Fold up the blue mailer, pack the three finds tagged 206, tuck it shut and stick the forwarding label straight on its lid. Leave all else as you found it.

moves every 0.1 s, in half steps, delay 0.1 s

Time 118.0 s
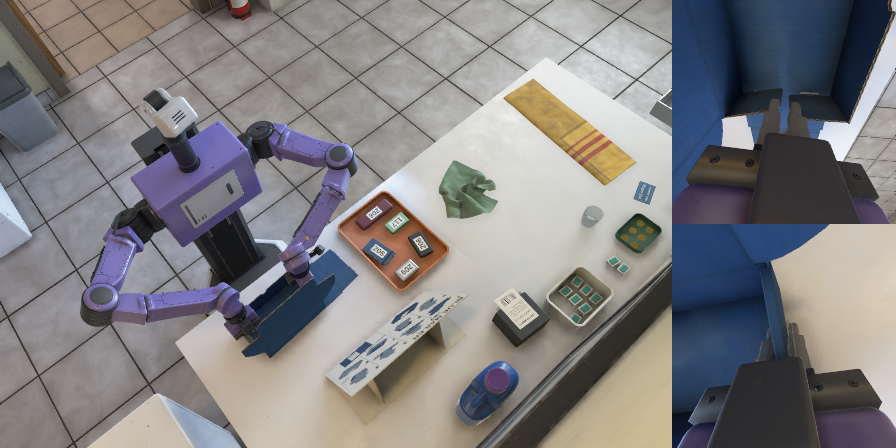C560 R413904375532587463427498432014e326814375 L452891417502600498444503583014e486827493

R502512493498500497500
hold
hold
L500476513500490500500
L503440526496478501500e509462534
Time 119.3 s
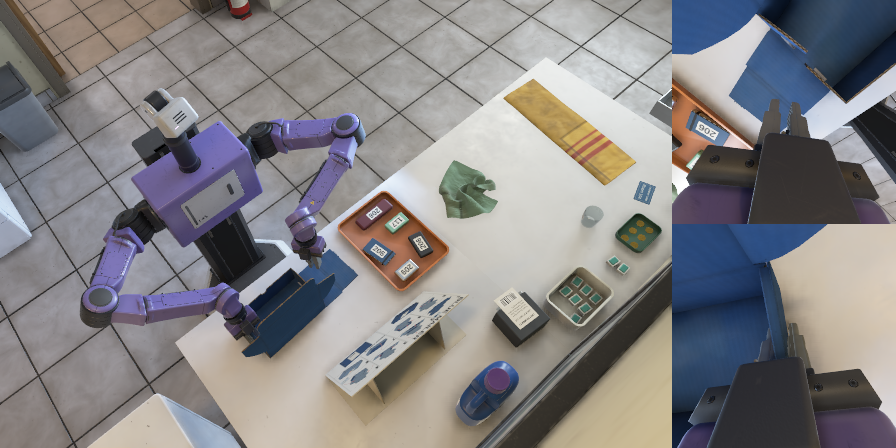C560 R414904375532587464427499432014e325815375 L462881433510598482403514521012e492820517

L574524538491422507500e503514562
L584532535495422509500e502520554
L590538533496420511500e501522546
L591540530496422511493e500520541
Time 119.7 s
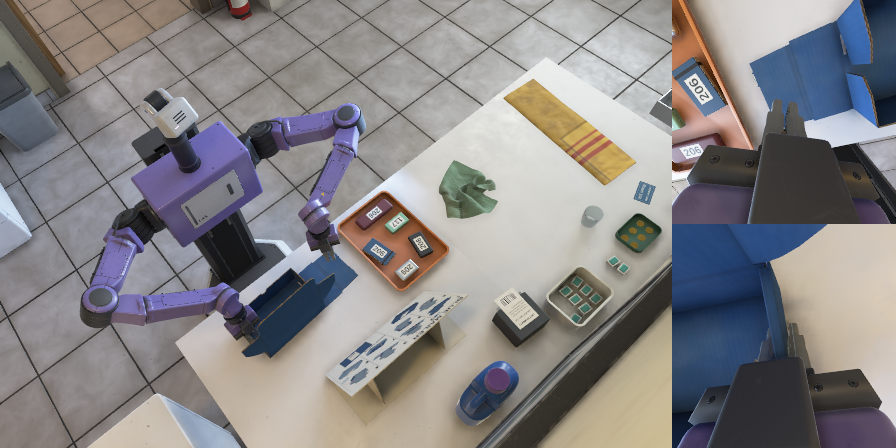C560 R414904375532587464427499432014e325815375 L474885440515597482404510473007e492821528

L582548526496426511500
L572560522496436508500
L544574513499458506500
L520576502500480503500
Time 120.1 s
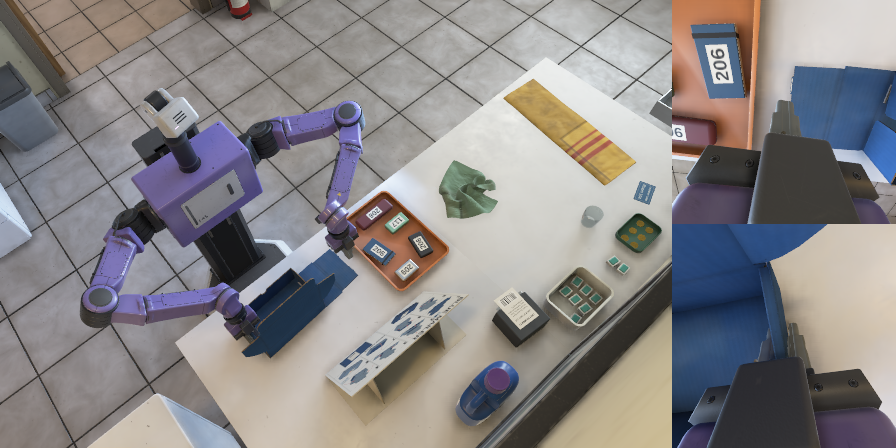C560 R414904375532587464427499432014e325815375 L488894445516598486424503435000e492825534

L503556495
L499530496
hold
hold
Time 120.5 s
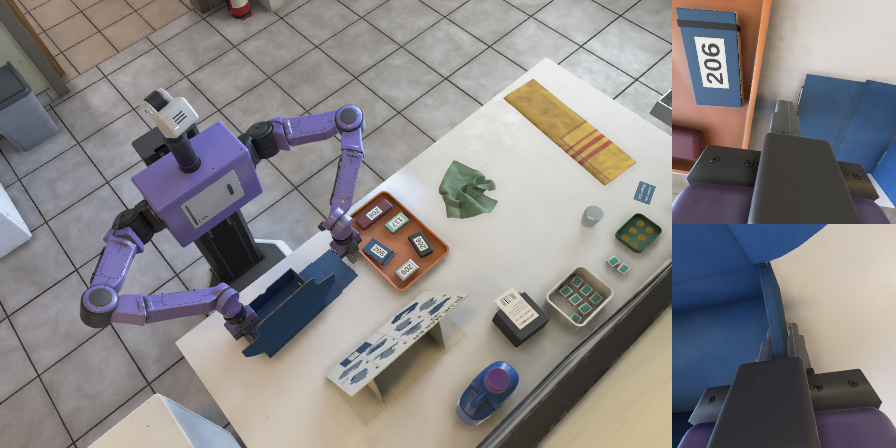C560 R414904375532587464427499432014e325815375 L489903446516598486427502431000e493827533

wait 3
L502502496
L502502493
hold
hold
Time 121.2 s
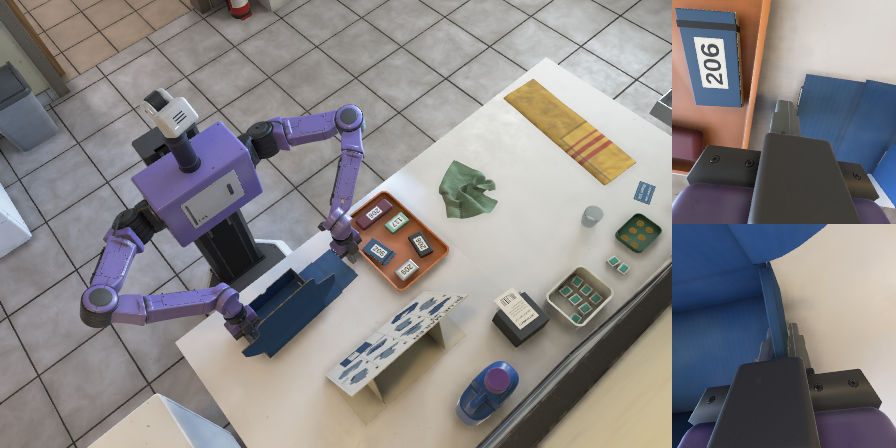C560 R414904375532587464427499432014e325815375 L489903445516598486427502431000e493827533

L500502497
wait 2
L498510497
L493518498500498500500
L491520495
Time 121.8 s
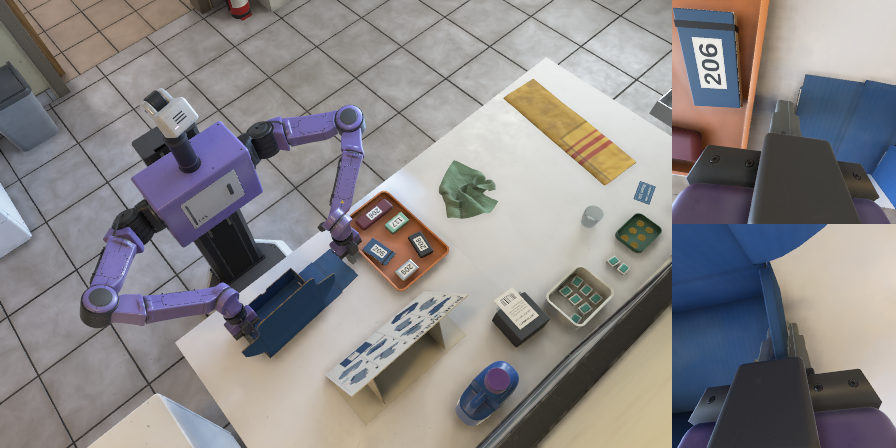C560 R414904375532587463427499432014e325815375 L489903445516598486427502431000e493827532

L490514490
L489508486e502506486
L488504484
L489502486
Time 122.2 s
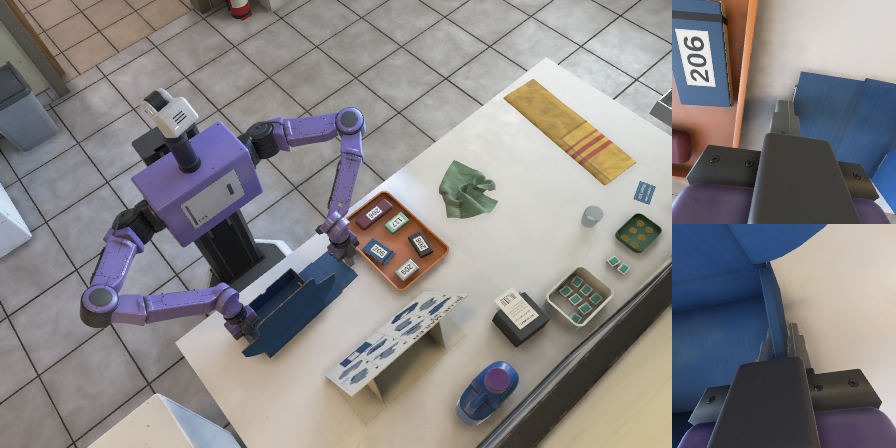C560 R414904375532587463427499432014e325815375 L487906444516598486428502431000e493828530

L491500489
L491498489
L493494491
L493490491
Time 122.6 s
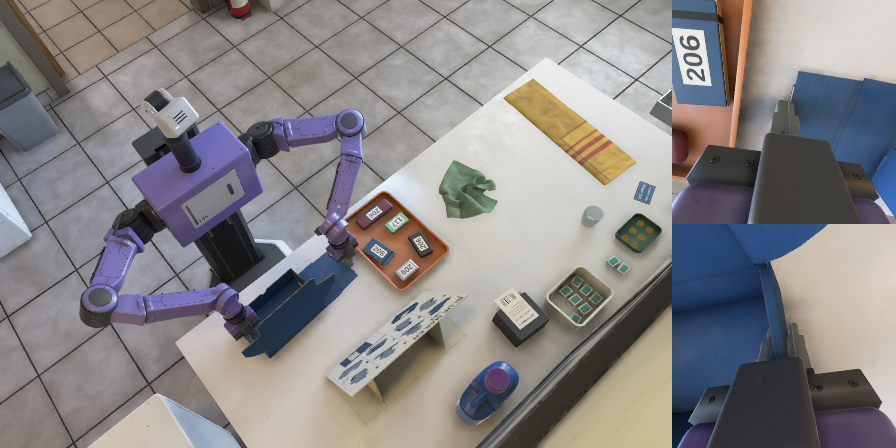C560 R413904374533587464427499432014e325815375 L487906443517598487428503431000e493828529

L494488492
L493484491
L493480491495500507500
L490472488493500508500
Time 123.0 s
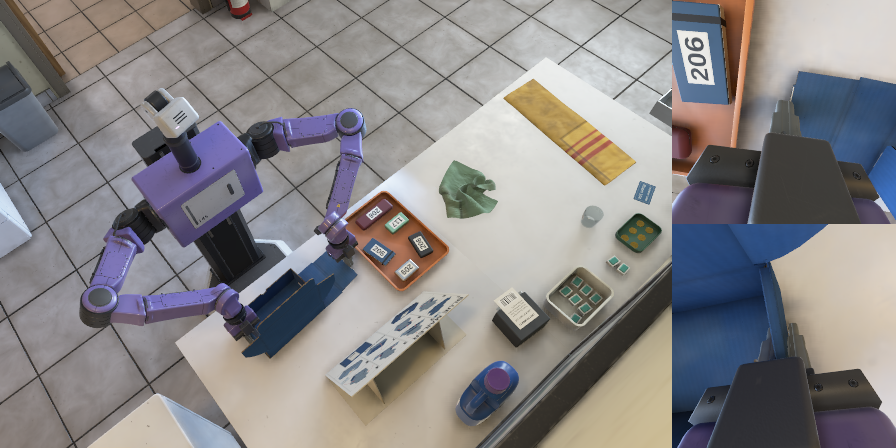C560 R413903374533587464427499432014e325815375 L486904443517598487428503431000e493827529

L486466486490500510500
L481458479490500510500
L474456474490500510500
L467454468492500509500
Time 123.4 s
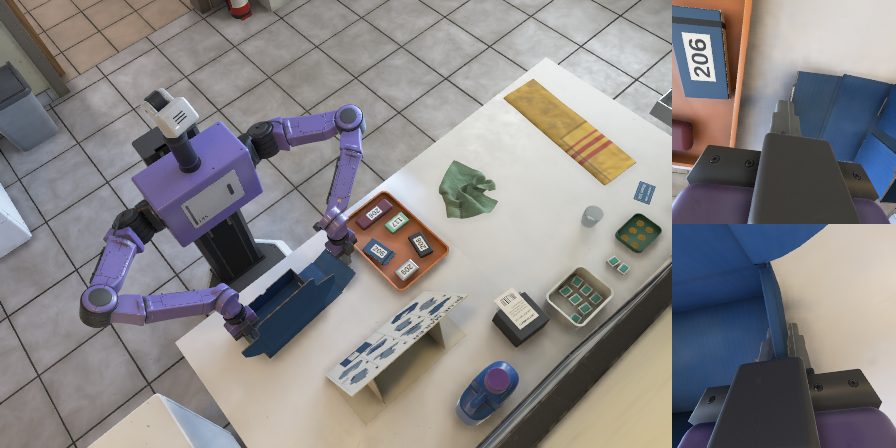C560 R413903374533587464427499432014e325815375 L485897442513598483428497431000e493826531

L462458462493500508500e501490482
L459468458492500509500
L460480460490500513500
L471490470490500513500
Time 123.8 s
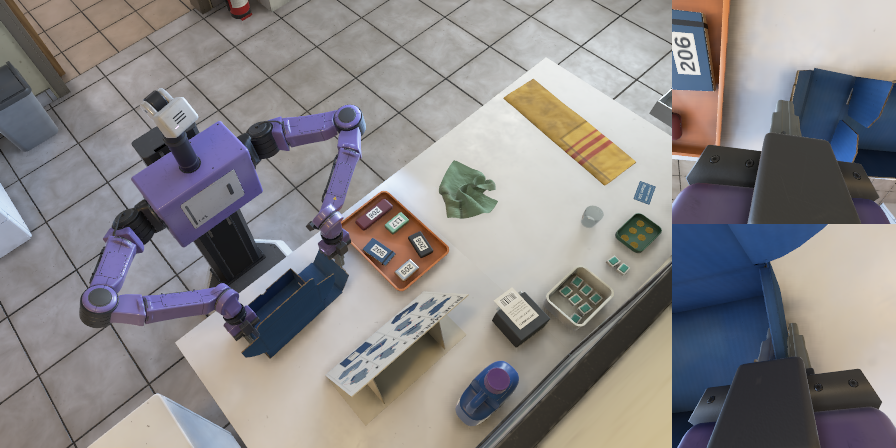C560 R413903374533587464427499432014e325815375 L479889436509597479428491431000e492823529

L481492479487500513500
L496482495476498512500
L512472508459494512500
L540486534441490516500
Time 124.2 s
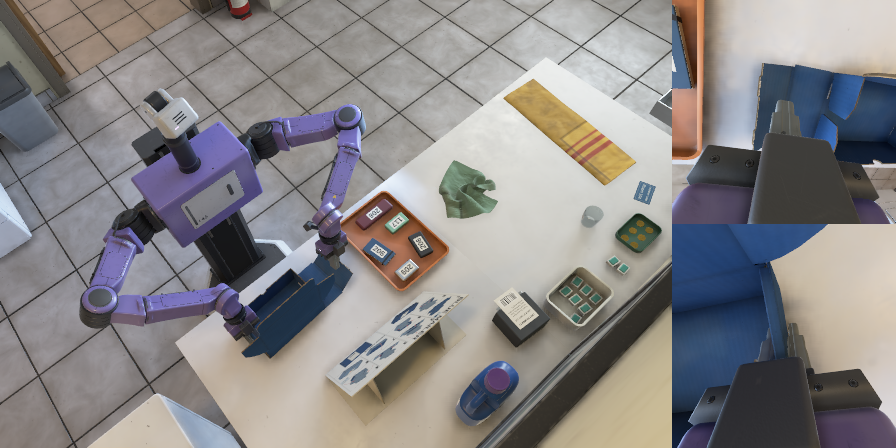C560 R413903374533587464427499432014e325815375 L476887433502595468429479432000e492824530

L561516557434486520500
L566562563433484522500
L553588550441484522500
L532574528460488517500
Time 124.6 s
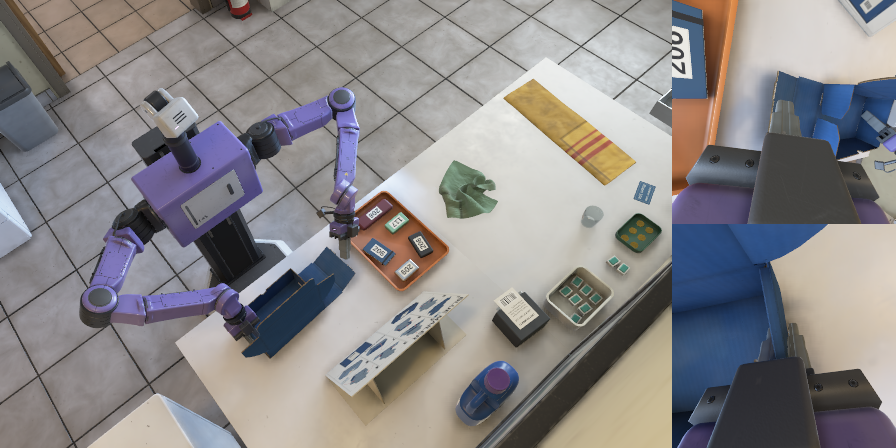C560 R413903374533587464427499432014e325815375 L485891443496576435439447441000e485834558

L517540512
hold
hold
hold
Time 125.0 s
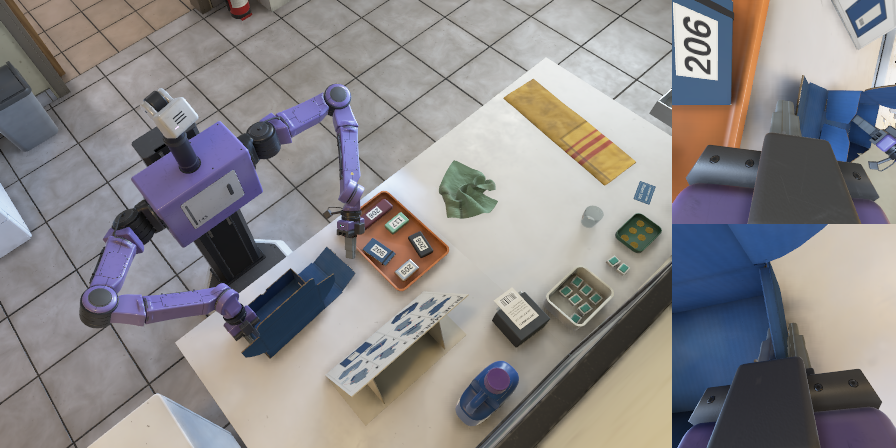C560 R413903374533587464427499432014e325815375 L488898445495566425445436447000e480837566

L498512494
L493522491498500501500
L481526479493500508500
L475520472487498513500
L473504470487498516500
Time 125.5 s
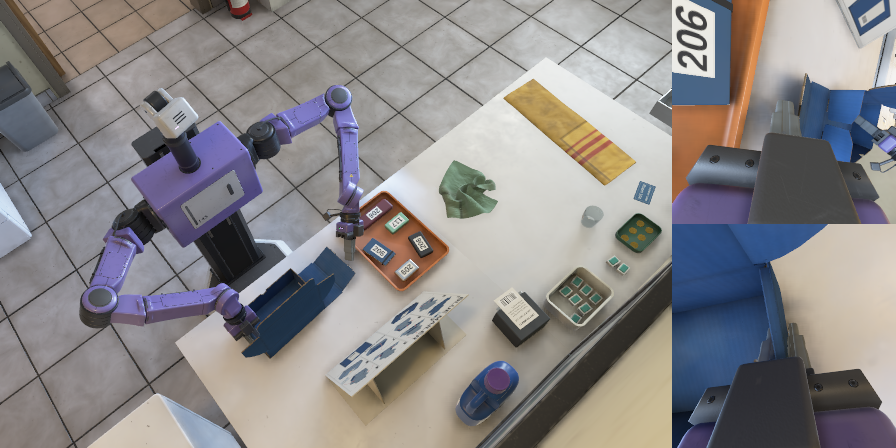C560 R413903374533587464427499432014e325815375 L486901444494565425445435448000e481837564

L478488476486500514500
L481472479489500512500
L480468478490500510500
L475470472
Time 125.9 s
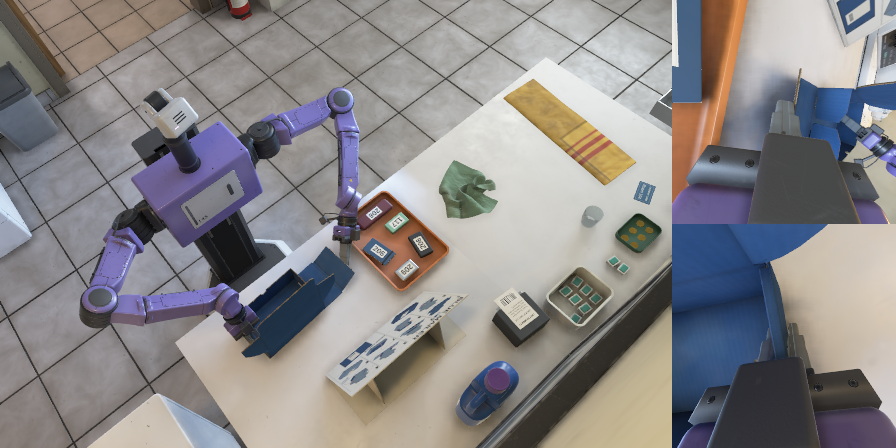C560 R413903374533587464427499432014e325815375 L482899440489558419451426453000e483837562

L471474467
L468472467497502502500
L471468470495500507500
L472470471489500512500
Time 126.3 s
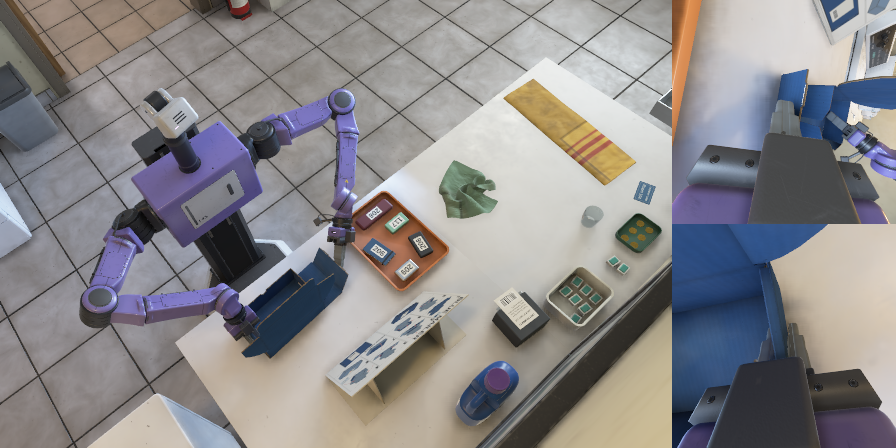C560 R413903374533587464427499432014e325815375 L477894435487556418454424455000e484836559

L471474470485500517525
L464482462482500519500
L457484453482500519540
Re503506498 L444482442481500518531e519522454
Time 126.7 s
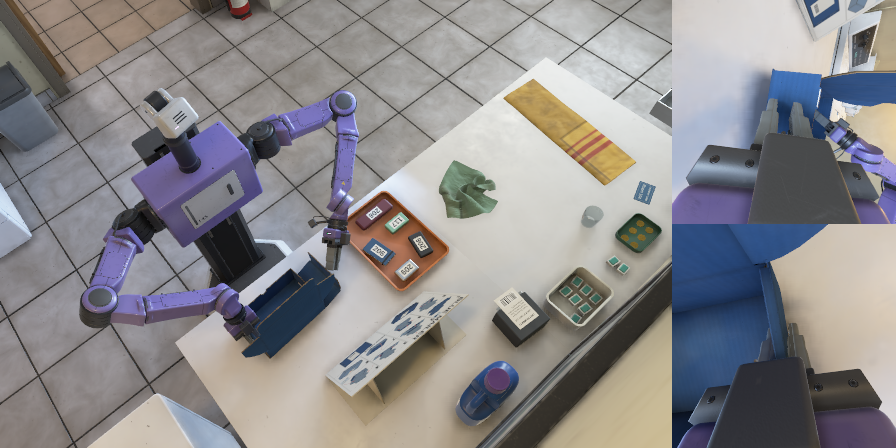C560 R413903374533587464427499432014e325815375 L473889431484549415459418460018e486836557

L433480436484502515516e517544451
L432484437502502499500e516552443
L440490441521502481500
L452496449537500460500
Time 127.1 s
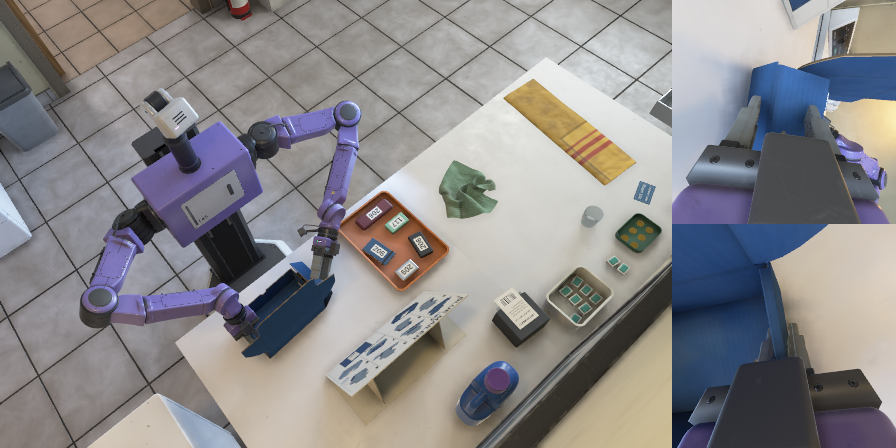C560 R413903374533587463427499432014e325815375 L461886420479539410467411469058e489842548

L462504456543498455500
L476506470531498465500
L490504485516500482503
L495502494
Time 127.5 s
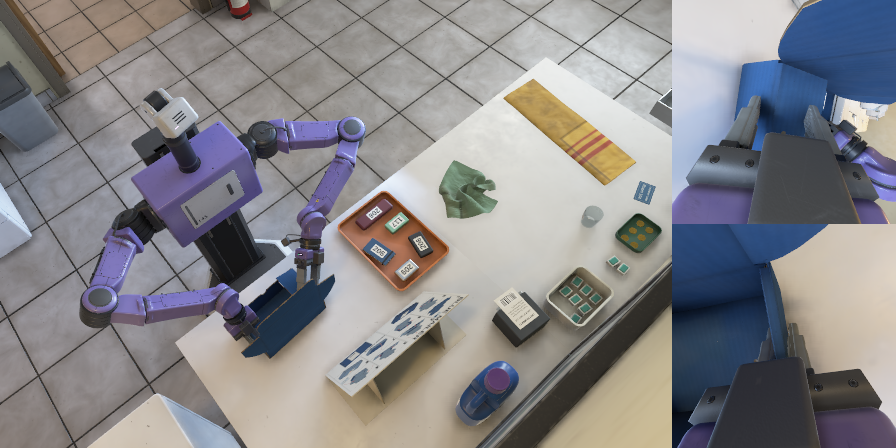C560 R413903374532587463427499432014e325815375 L454885413492561422449430450059e493842532

hold
hold
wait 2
L497512493516500485500
L493522488533502468500
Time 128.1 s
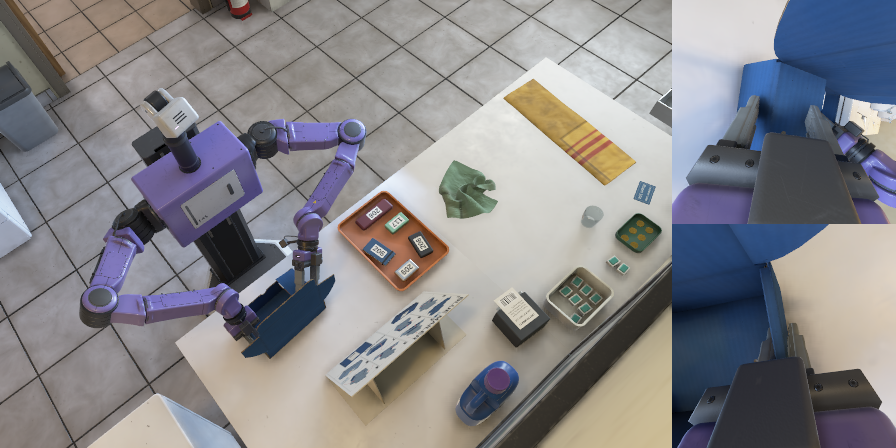C560 R413903374533587463427499432014e325815375 L454885412493563423447432449062e493842530

L494532487543502458500
L496538488543502458495e492480394
L499542493540500460500e488488405
L499542496538500462492e482484404
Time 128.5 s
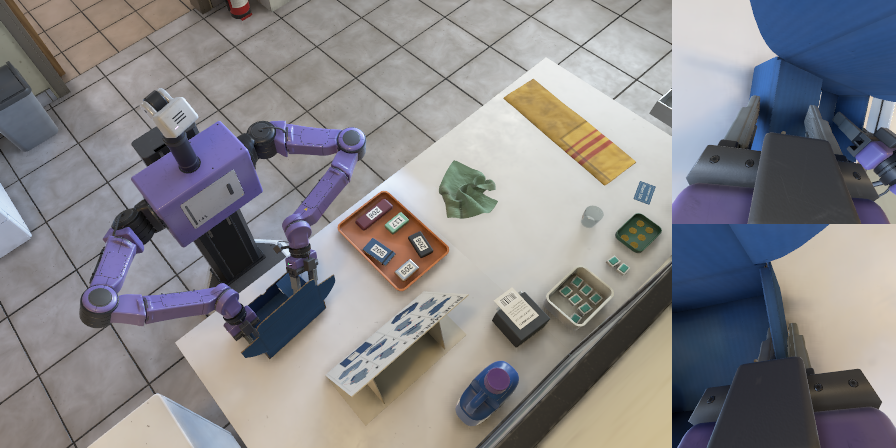C560 R413903374532587463427499432014e325815375 L453888411506576436436453439060e493838516

L503540498537500463500e477480411
L502540499537500463500e473480409
Re506502498 L508536501537500466500e468482418
L512534506535500467490e468484428
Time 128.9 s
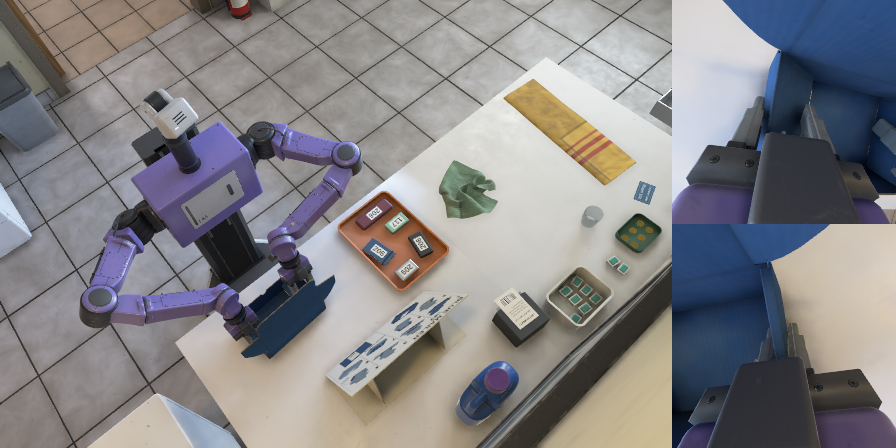C560 R413903374532587463427498432014e325815375 L453894411529586457428489431049e489834499

L515530509529500472490
L508530507524500478500
L508522507
L508520507504500499490
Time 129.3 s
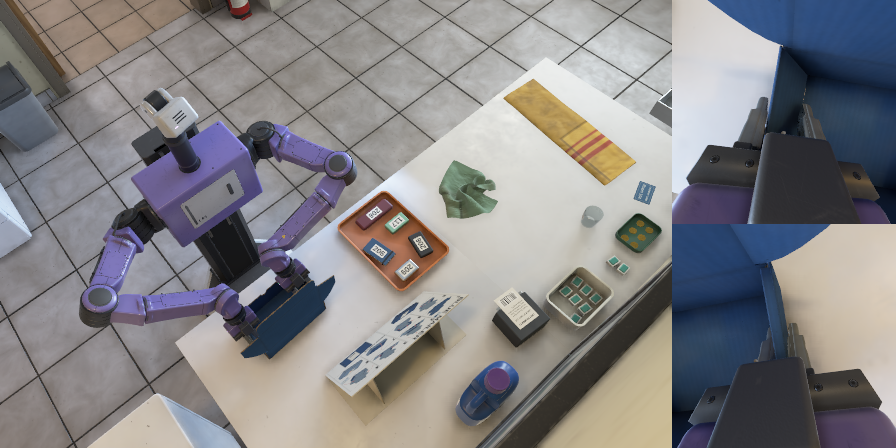C560 R413903374532587463427498432014e325814375 L455898413544585472429515432041e484831489

L511516507497498505500
L509516505495498509490
L509514505493498511490
L507514502493498511490
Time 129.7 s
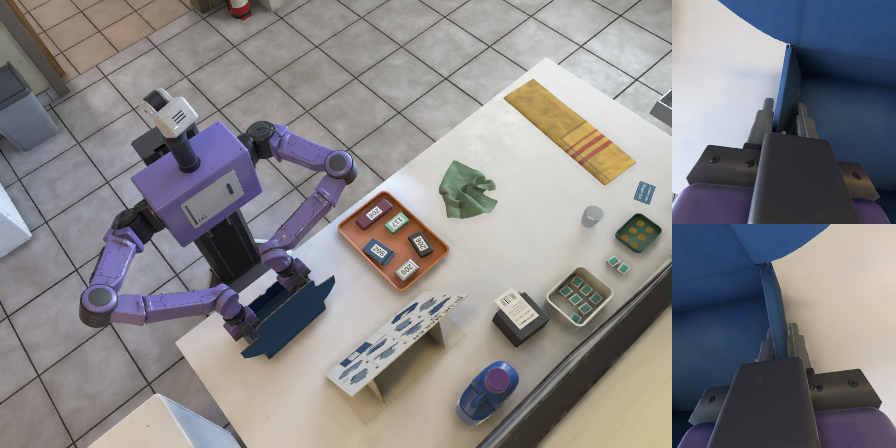C560 R413903374532587463427499432014e325815375 L456899414543585471428514432026e485831491

L507512502493498508490
L503510500495500507490
R504514499 L503508500498498504491
L503508498503498500492
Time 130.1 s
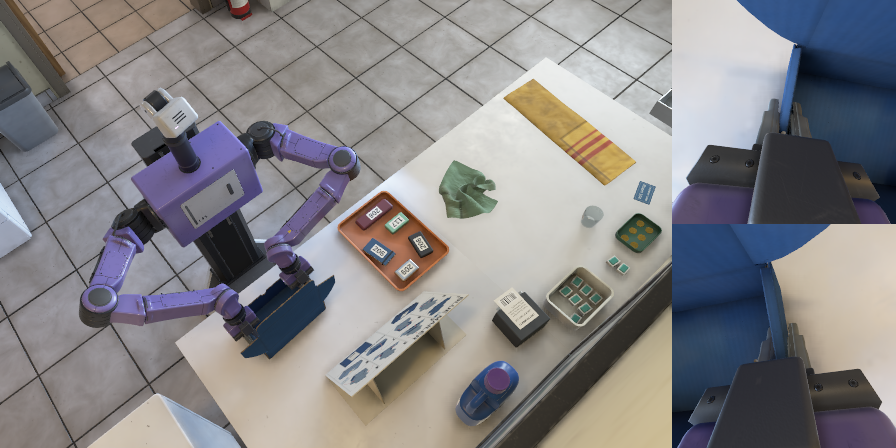C560 R413903374532587463427499432014e325815375 L456900414538586467428505431015e488833496

L504508499503498498493e498506494
L504508499505498496493
L504508499505498496494
hold
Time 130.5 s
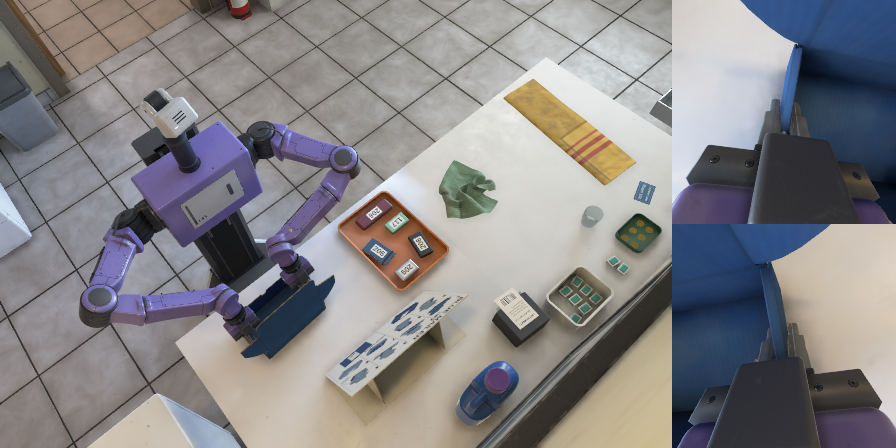C560 R413903374532587463427499432014e325815375 L456900414536586465427503431012e488834497

hold
L503514498503498498508
L503522498
L503530498
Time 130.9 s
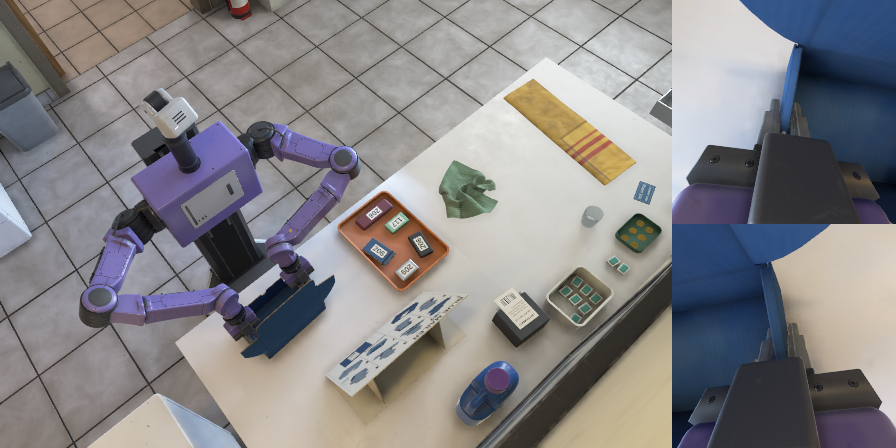C560 R413903374533587463427499432014e325815375 L456900415537586466427504431014e488834497

L502538499503498500508
L502544499503498500500
L503538498
L503536498
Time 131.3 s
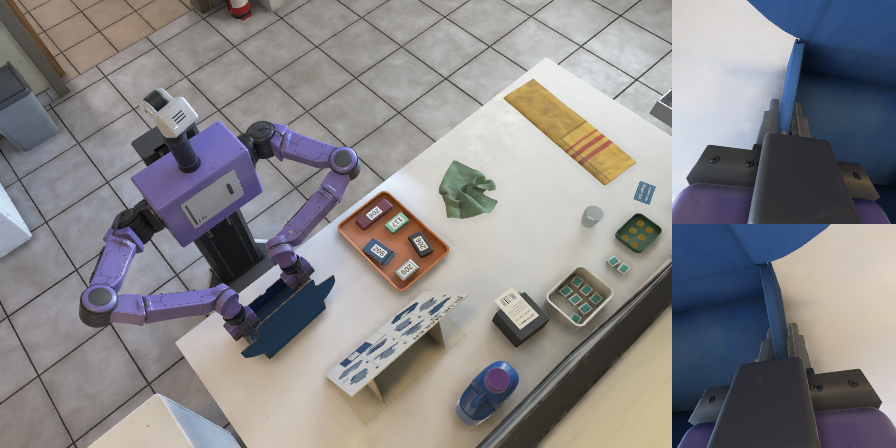C560 R413903374533587463427499432014e325815375 L456902415536587465427503431015e488835497

hold
hold
hold
L503522495498500497500
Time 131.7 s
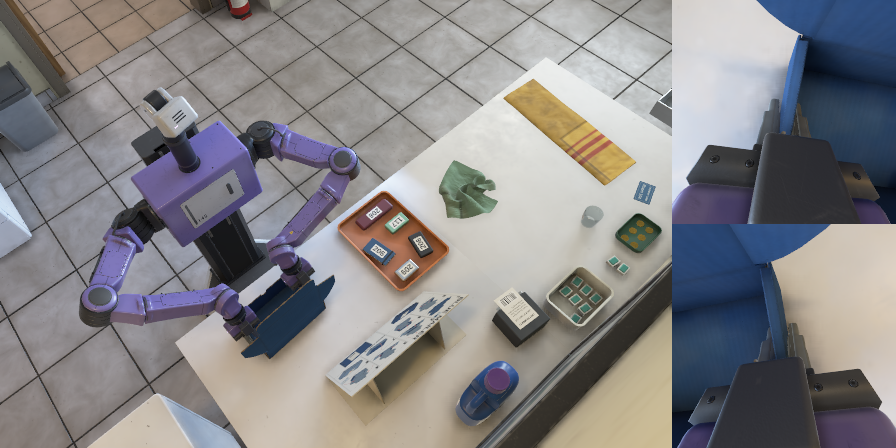C560 R413903374533587463427499432014e325815375 L456903415536587467428503431014e488835496

L502514493496502498500
L502512493
hold
hold
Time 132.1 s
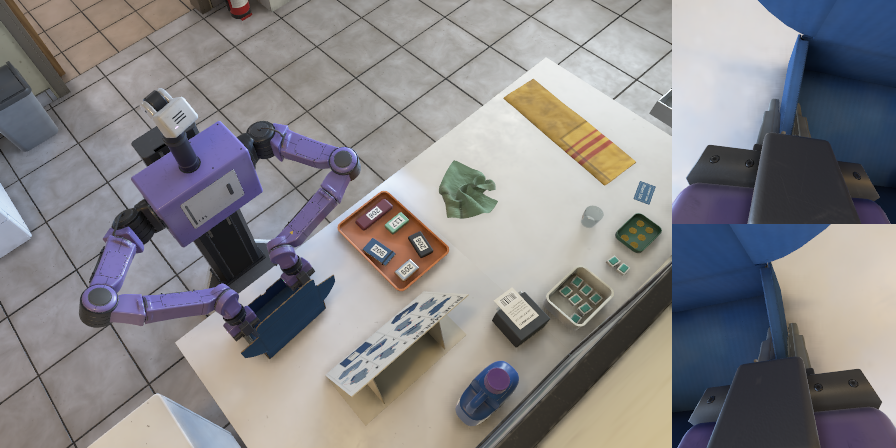C560 R413903374533587463427499432014e325815375 L456903415535587466428502431014e488835497

L503504495501500494500e498504494
L504498492e497504493
L504504492
L502512493502500496500
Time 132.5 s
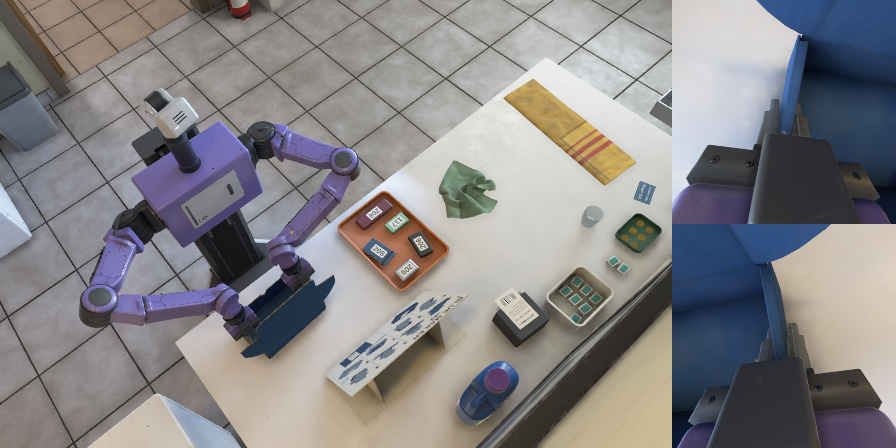C560 R413903374533587463427499432014e325815375 L456903414535587466427502431014e488836497

L502524496
L502530496
L502532496
L502532496
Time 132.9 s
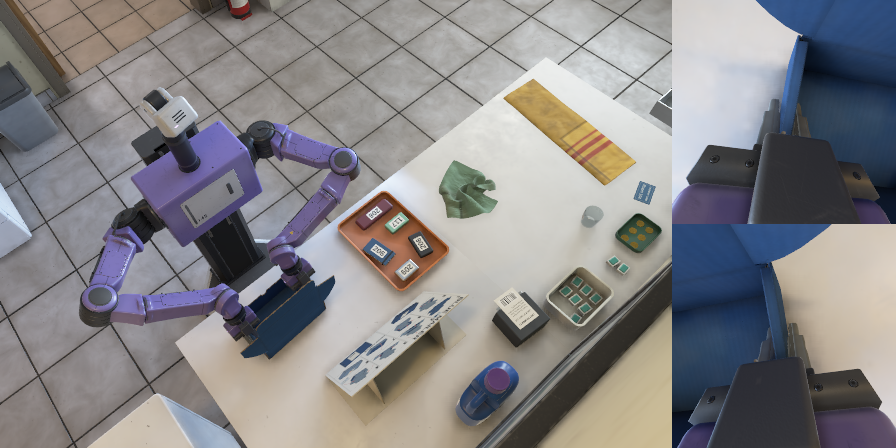C560 R413903374532587463427498432014e325815375 L456903414536587466427503431014e488836496

L502532496
L502530496
L502520496499500496500
L501512494498500497500
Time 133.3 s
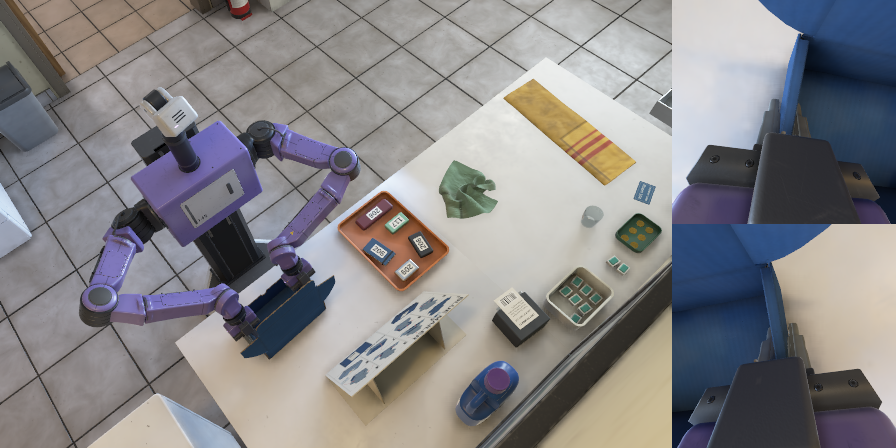C560 R413903374532587463427498432014e325815375 L456904414535587466427502431014e488836496

L501510494
hold
hold
R506506498499500496514 L502502493498500497514
R504492499499500496518 L501490494497500500517
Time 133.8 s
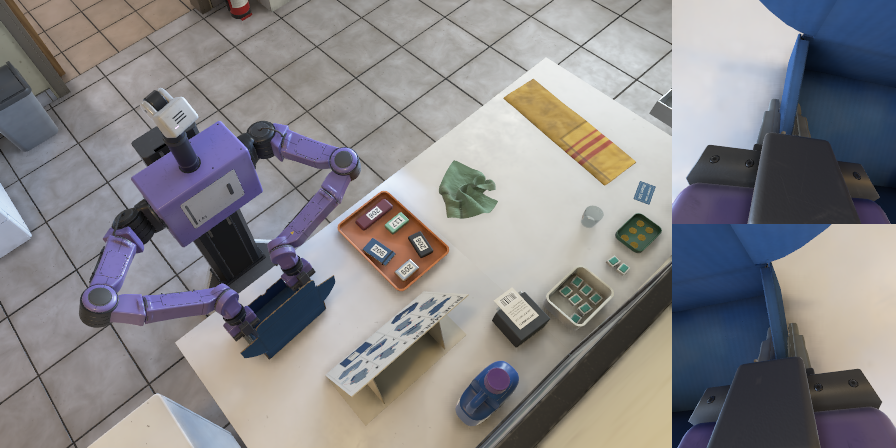C560 R413903374532587463427498432014e325815375 L456903414535587465427502431014e488836497

R497458505 L496456501
R488418514498500497503e456470512 L487420513497500500504e506462513
R480388523 L480388523e504446517
R473384527503502498500 L476384534500500500504e503446520
